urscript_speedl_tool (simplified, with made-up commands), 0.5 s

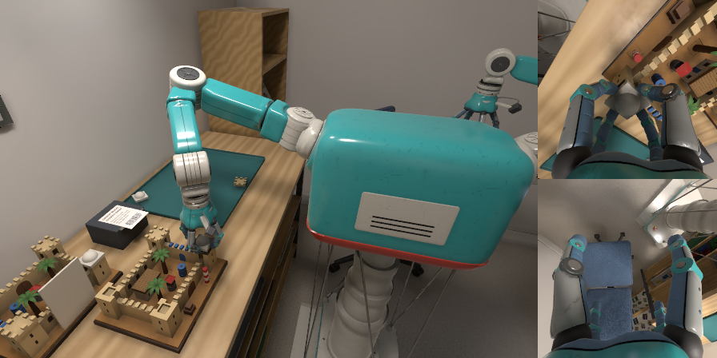R 652 371 862, 0 100 0, -96 0 27, 126, tips 0 -73 123, 72 0 123, 0 72 123, -72 0 123. L -158 526 520, -1 100 0, -29 0 -96, 39, tips 0 26 123, 27 0 123, 0 -26 123, -26 0 123. Base. Camera 632, 1 54 84, 100 -1 0

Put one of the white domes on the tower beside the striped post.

right: speedl(in_tool([0.000, 0.000, 0.000, 0.00, 0.00, 0.00]), a=5)
right: rq_move(0)
right: set_thumb([0.000, 0.000, 0.000])
right: set_index([0.000, 0.000, 0.000])
right: set_middle([0.000, 0.000, 0.000])
right: set_ring([0.000, 0.000, 0.000])
left: speedl(in_tool([0.003, -0.001, 0.025, 0.00, 0.00, 0.02]), a=5)
left: rq_move(206)
left: set_thumb([0.000, 0.000, 0.000])
left: set_index([0.000, 0.000, 0.000])
left: set_middle([0.000, 0.000, 0.000])
left: set_ring([0.000, 0.000, 0.000])
set_base([0.000, 0.000, 0.000])
